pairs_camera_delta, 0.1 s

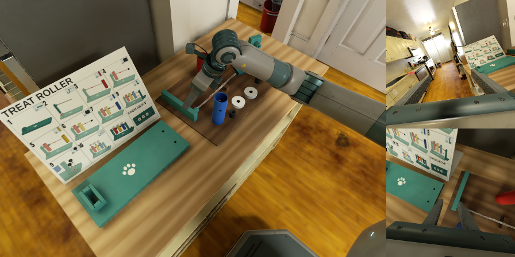R -11 -100 812, -38 45 81, 46 -66 59, 48. L -193 480 292, -69 -57 45, 71 -44 54, 128. Base. Camera 1623, 0 -54 -84

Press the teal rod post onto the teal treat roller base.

R: position x=-6 y=+0 z=+30 rotation rx=+1.0 ry=+11.0 rz=+2.4 grip=-6 | L: position x=+0 y=+0 z=+0 rotation rx=+0.0 ry=+0.0 rz=+0.1 | base forward=+0 left=+0 turn_left=+0.0
